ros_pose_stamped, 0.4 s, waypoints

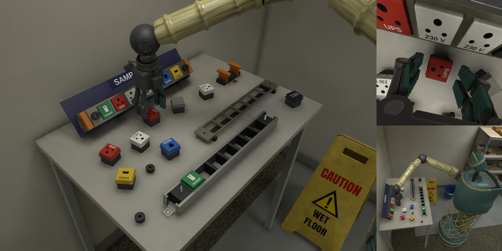R 855 -167 914, -1 1 -100, -14 -99 -1, 66. Base. Camera 278 399 1523, 45 -61 -65, -79 -61 2
pose: {position: {x: 0.8554, y: -0.1672, z: 0.9140}, orientation: {x: -0.997, y: 0.071, z: 0.003, w: 0.003}}
gripper: {position: 0.0664}
base: {forward: 0.0000, left: 0.0000, turn_left: 0.000}

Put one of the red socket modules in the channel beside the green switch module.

pose: {position: {x: 0.8535, y: -0.1660, z: 0.9005}, orientation: {x: -0.997, y: 0.075, z: 0.003, w: 0.003}}
base: {forward: 0.0002, left: 0.0000, turn_left: 0.000}
